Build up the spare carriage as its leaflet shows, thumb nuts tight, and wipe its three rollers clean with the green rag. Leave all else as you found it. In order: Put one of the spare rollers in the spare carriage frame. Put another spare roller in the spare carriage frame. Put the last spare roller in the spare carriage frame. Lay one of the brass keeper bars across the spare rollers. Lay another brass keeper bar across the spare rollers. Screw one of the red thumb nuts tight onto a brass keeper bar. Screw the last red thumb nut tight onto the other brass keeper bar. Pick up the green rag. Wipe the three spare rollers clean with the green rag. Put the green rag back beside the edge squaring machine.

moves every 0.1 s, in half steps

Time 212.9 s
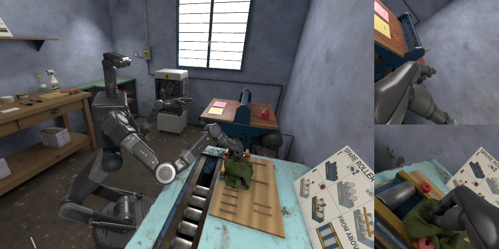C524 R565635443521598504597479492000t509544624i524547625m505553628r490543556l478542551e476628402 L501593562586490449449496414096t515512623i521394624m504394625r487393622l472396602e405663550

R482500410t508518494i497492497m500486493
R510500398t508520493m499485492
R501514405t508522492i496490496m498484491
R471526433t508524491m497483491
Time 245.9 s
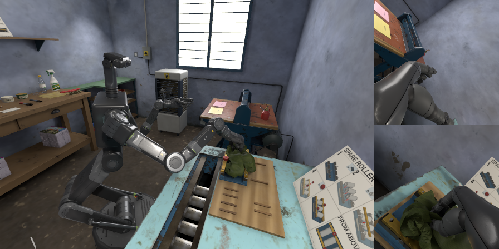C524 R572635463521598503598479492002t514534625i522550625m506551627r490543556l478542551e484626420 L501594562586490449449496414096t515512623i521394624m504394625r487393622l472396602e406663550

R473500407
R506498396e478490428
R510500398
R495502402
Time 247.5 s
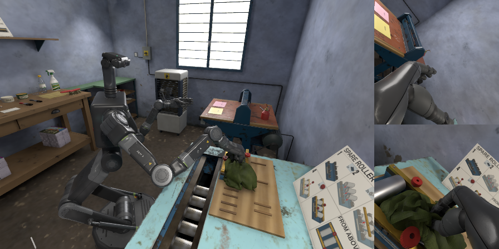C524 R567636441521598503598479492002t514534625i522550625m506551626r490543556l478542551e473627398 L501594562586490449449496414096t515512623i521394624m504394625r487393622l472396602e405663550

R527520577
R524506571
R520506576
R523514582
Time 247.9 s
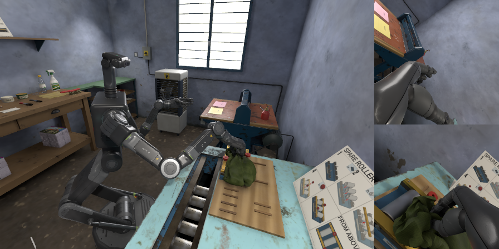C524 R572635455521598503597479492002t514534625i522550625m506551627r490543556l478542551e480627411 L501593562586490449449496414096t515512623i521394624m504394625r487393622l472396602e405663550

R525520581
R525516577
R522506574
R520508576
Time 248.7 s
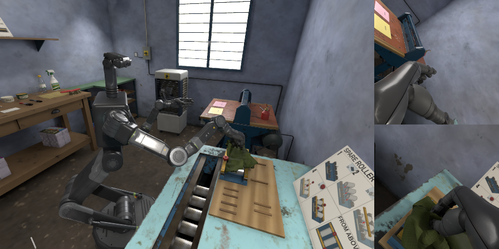C524 R577635474521598503598480492002t514534625i522550625m506551627r490543556l478542551e486623427 L502594563586490449449495414096t515512623i521394624m504394625r487393622l472396602e405663550

R508498394
R492502396
R462500414
R429498425
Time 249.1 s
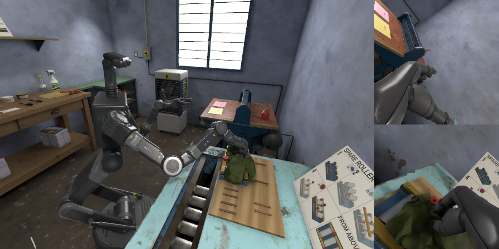C524 R573635452521598503598479492002t514534625i522550625m506551627r490543556l478542551e482625413 L502594562586490449449496414096t515512623i521394624m504394625r487393622l472396602e405663550

R423498426
R443500421e452506416
R474498411
R505498400
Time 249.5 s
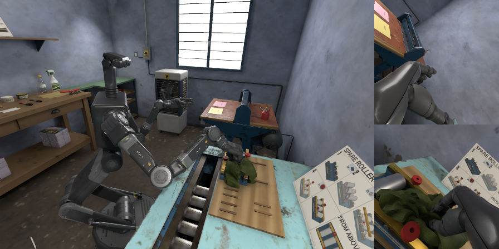C524 R564634435521598503597479492002t514534625i522550625m506551627r490543556l478542551e472627396 L501594562586490449449496414096t515512623i521394624m504394625r487393622l472396602e405663550

R516500413
R514502452
hold
hold
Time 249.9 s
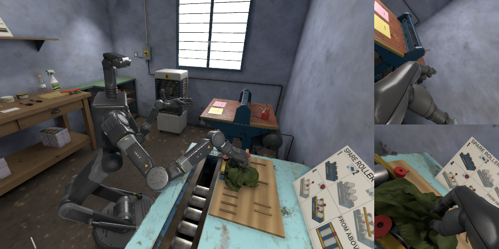C524 R566635426520598503598480492002t514534625i522550625m506551627r490543556l478542551e470625391 L502594562586490449449496414096t515512623i521394624m504394625r487393622l472396602e405663550

hold
hold
R498498500
R496498499
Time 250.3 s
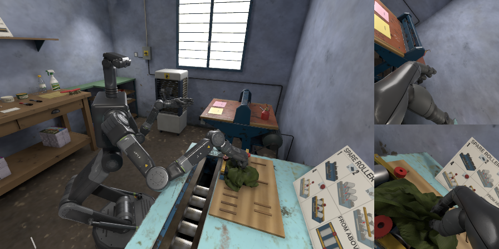C524 R566635426520598503598480492002t514534625i522550625m506551627r490543556l478542551e470625391 L502594562586490449449496414096t515512623i521394624m504394625r487393622l472396602e405663550

R478506487
R458516473
R465512482
R487504508
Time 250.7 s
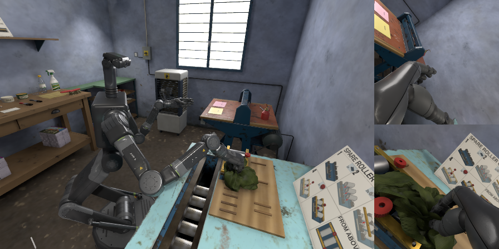C524 R560637422521598503598479492002t514534625i522550625m506551627r490543556l478542551e464626385 L501593562586490449449496414096t515512623i521394624m504394625r487393622l472396602e405663550

R510498541
R520500562
R524500573
R523508582
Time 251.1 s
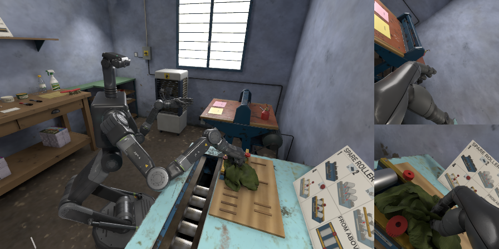C524 R564635433522597503597478491001t513534625i522550625m506551627r490543556l478542551e470627393 L501593562586490449449496414096t515512623i521394624m504394625r487393622l472396602e405663550

R525520583
R527522577
R526512573
R524502571
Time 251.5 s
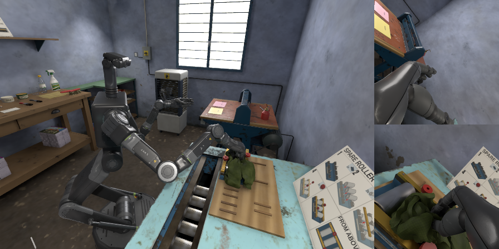C524 R570636448521598503597479491002t513534625i522550625m506551627r490543556l478542551e477628405 L502593562586490449449496414096t515512623i521394624m504394625r487393622l472396602e406663550

R521508578
R523516584
R527522583
R526514575
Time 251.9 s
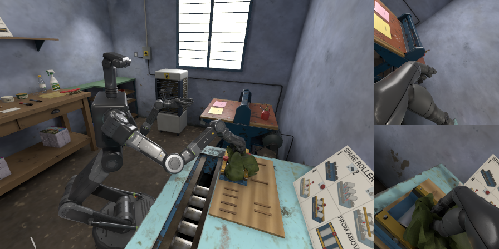C524 R575637464521598503598480492001t513533625i522549625m506551627r490543556l478542551e483627419 L502594562586490449449496414096t515512623i521394624m504394625r487393622l472396602e405663550

R522504572
R520512576
R525512547
R526504500
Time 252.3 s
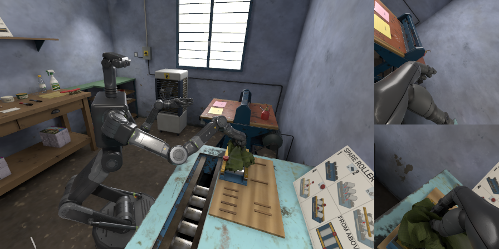C524 R580635475521598503598480492002t514534625i522550625m506550626r490543556l478542551e487623430 L501594563586490450449496414096t515512623i521394624m504394625r487393622l472396602e405663550

R492496455e494504456
R444496433
R428500419
R448502414
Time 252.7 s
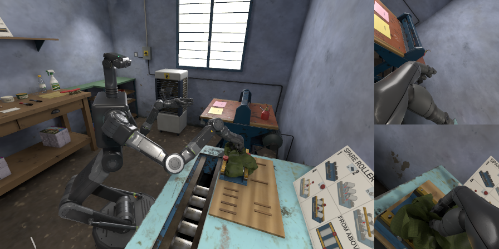C524 R571635461521598503597479492002t514534625i522550625m506550627r490543556l478542551e483626418 L501593562586490449449496414096t515512623i521394624m504394625r487393622l472396602e406663550

R485500405
R512498395
R506500396
R485502405
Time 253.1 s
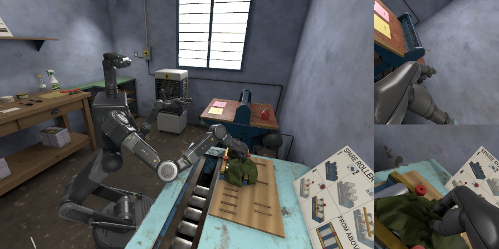C524 R571635441520598503598480492002t514534625i522550625m506550627r490543556l478542551e478626404 L502594562586490449449496414096t515512623i521394624m504394625r487393622l472396602e406663550

R451498418
R423498426e435500410
R436510432
R473520437
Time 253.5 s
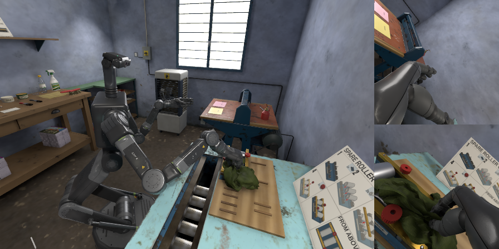C524 R560636425521598503597479492002t514534625i522550625m506551627r490543556l478542551e466626388 L501593562586490449449496414096t515512623i521394624m504394625r487393622l472396602e405663550

R499516466
R509506505
R514498543
R518498562
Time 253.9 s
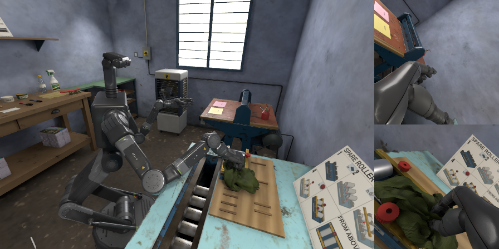C524 R562637427521598503598480492001t513534625i522550625m506551627r490543556l478542551e466627388 L501594562586490449449496414096t515512623i521394624m504394625r487393622l472396602e405663550

R522498572
R523508580
R525518583
R527522579
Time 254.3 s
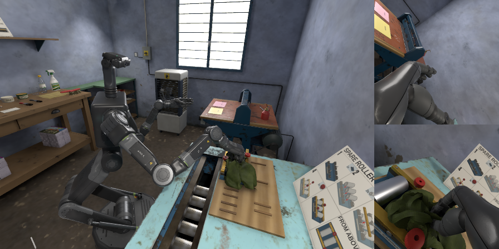C524 R567637442521598503598480492002t514534625i522550625m506550626r490543556l478542551e474628400 L501594562586490450449496414096t515512623i521394624m504394625r487393622l472396602e405663550

R524512573
R522502572
R521508578
R523516584
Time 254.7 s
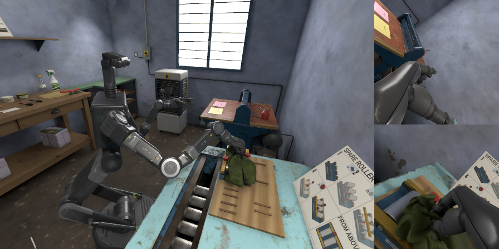C524 R572635456521598503597479492002t514534625i522550625m506550626r490543556l478542551e480627412 L501593562586490449449496414096t515512623i521394624m504394625r487393622l472396602e405663550

R525520581
R526512573
R522502574
R521512580
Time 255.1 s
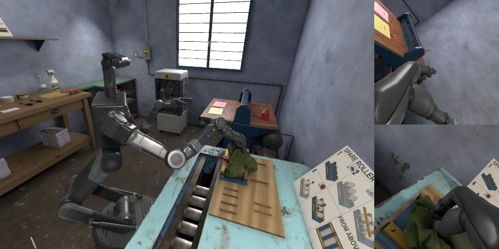C524 R577635470522598503597479491002t513534625i522550625m506550627r490543556l478542551e485624424 L501593561586490449449496414096t515512623i521394624m504394625r487393622l472396602e405663550

R517520562
R508522529
hold
hold
